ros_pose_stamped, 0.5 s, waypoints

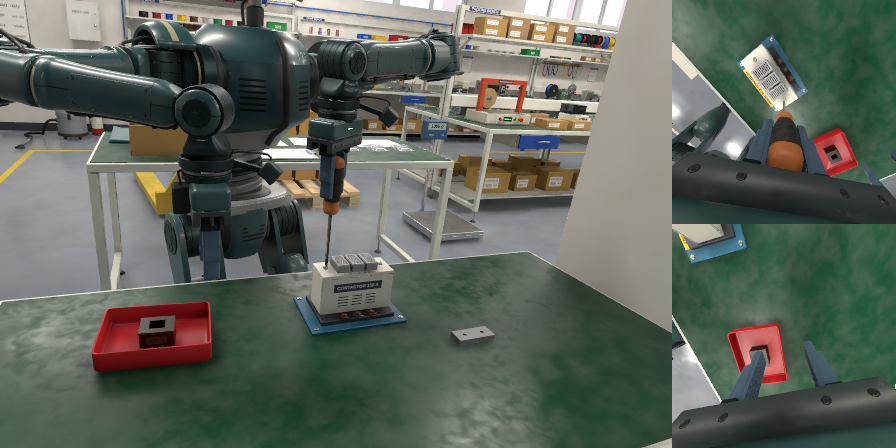R 418 -305 183, 0 0 -100, 94 -35 0, 52. L 397 -66 253, -1 1 -100, 37 -93 -1, 29. Base. Camera 960 -567 470, -69 63 -35, 65 75 8
right_pose: {position: {x: 0.4178, y: -0.3051, z: 0.1830}, orientation: {x: -0.822, y: -0.570, z: -0.003, w: 0.000}}
right_gripper: {position: 0.0518}
left_pose: {position: {x: 0.3967, y: -0.0660, z: 0.2527}, orientation: {x: -0.982, y: -0.187, z: 0.002, w: 0.004}}
left_gripper: {position: 0.0292}
base: {forward: 0.0000, left: 0.0000, turn_left: 0.000}

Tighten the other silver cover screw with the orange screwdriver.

right_pose: {position: {x: 0.4179, y: -0.3050, z: 0.1830}, orientation: {x: -0.822, y: -0.569, z: -0.002, w: 0.000}}
left_pose: {position: {x: 0.3968, y: -0.0655, z: 0.2471}, orientation: {x: -0.997, y: 0.081, z: 0.003, w: 0.003}}
left_gripper: {position: 0.0008}
base: {forward: -0.0001, left: -0.0001, turn_left: 0.000}
